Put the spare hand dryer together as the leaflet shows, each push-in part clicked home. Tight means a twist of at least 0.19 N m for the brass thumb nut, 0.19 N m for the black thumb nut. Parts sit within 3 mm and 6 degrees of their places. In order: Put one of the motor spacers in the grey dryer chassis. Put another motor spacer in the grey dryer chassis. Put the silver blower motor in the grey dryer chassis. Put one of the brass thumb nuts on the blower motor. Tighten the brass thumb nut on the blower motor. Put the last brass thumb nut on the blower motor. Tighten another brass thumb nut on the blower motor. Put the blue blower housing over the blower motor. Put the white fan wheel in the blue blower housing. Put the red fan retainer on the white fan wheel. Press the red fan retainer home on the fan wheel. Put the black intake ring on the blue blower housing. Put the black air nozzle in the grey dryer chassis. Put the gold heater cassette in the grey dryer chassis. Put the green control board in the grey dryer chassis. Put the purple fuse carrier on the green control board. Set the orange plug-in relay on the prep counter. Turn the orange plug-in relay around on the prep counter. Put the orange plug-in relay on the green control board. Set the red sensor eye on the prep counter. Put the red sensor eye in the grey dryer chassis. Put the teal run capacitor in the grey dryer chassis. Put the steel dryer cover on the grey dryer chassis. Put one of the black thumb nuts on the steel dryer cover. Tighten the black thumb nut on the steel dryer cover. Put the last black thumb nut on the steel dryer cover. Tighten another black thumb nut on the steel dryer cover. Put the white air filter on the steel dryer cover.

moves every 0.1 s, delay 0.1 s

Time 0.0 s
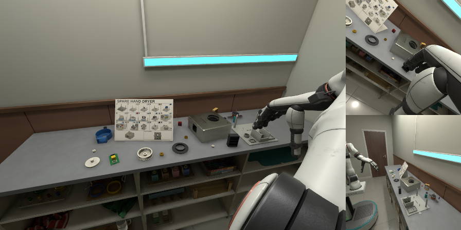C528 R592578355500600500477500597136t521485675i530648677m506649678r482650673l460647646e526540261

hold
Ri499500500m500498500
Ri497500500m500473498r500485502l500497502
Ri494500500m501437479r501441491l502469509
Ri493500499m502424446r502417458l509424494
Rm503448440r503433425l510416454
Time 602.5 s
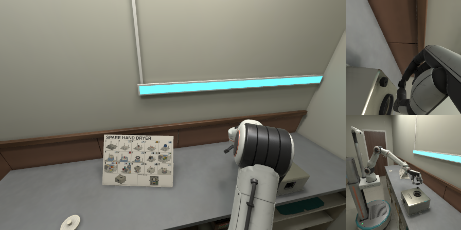C528 R630649426577564498509493599009t524543655i525586657m509563594r486559584l469557576e548555310

B499471500
B498457500
Rt500504499 B498448499
B497443499
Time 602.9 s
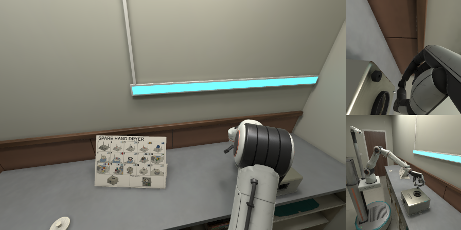C528 R630649426577564498509493599009t524543655i525586657m509563594r486559584l469557576e549555310

Rm500500501 B497443500
B497447500
B498455500
B499466500
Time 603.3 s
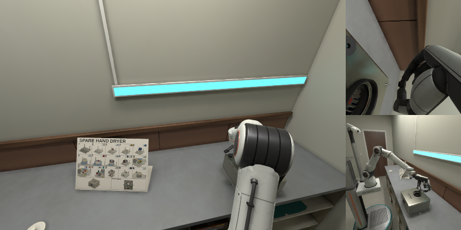C528 R629649426576564498509493599009t524543655i525586657m509563595r486559584l469557576e545555310

B499480500
hold
hold
hold
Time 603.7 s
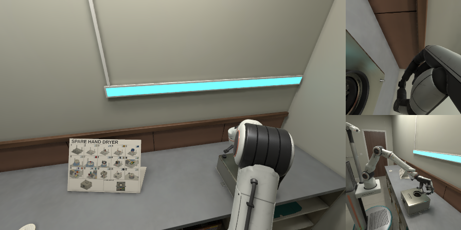C528 R629649426576564498509493599009t524543655i525586657m509563595r486559584l469557576e548554310

hold
hold
hold
hold
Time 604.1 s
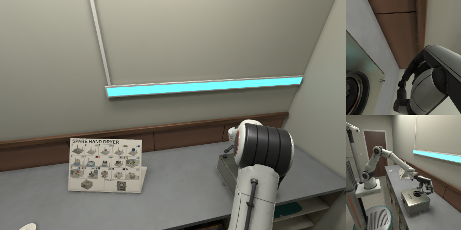C528 R630649426577564498509493599009t524543655i525586657m509563595r486559584l469557576e548555310

R499504499
R499510500
R499512500
R500509500
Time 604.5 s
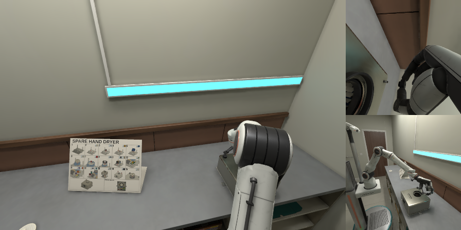C528 R629652426577564498509493599009t524543655i525586657m509563595r486559584l469557576e549555311

R500504499
hold
hold
R499506499
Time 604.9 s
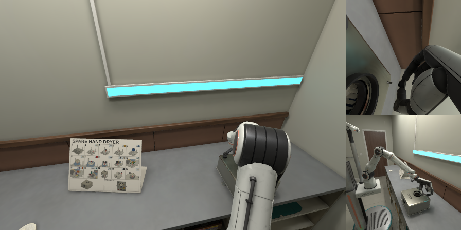C528 R630654427577564498509493599009t524543655i525586657m509563595r486559584l469557576e549556313

R500512499499500499500
R500512499
R499506499
R499505498
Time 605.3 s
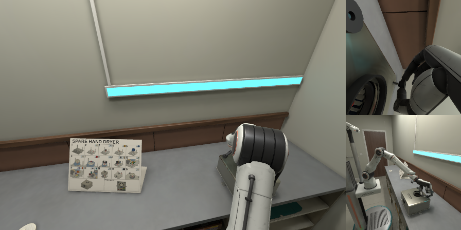C528 R630659427577563497509494599009t524543655i525586657m509563595r486559584l469557576e550558315

R499505499
R500506499
R500506499
hold
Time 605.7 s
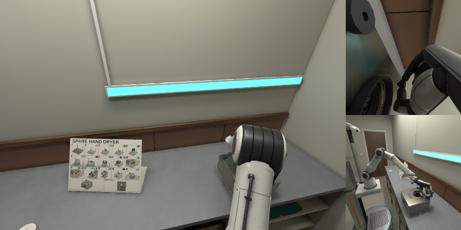C528 R630662427577563497509493599009t523543655i526585657m509563595r486559584l469557576e550559316

hold
Rm500500499r499500499
Rt501505498i500495497m500500497r499501498l501501498
Rt501504498i501496498r500501498
R499500499t500501500i500499500m500500501r501500500l501500500
R499499498t500499500i500501500r500499502l500499502
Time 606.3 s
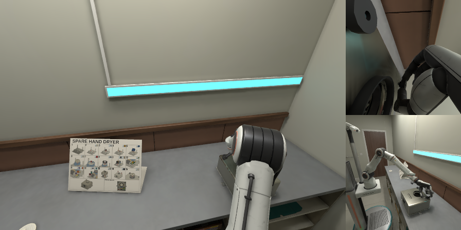C528 R630662427577564497509493599010t523543654i525586657m509563593r486560583l470558575e551559316

Rt500499500i500501500
Rt500498500i500502500
Rt500497500i500502500
Rt500494500i499507500m500500502r500500501l500500501
Ri499508499m500499506r500498504l500500502
Rt501498500i499505499m500499508r500499507l500500504
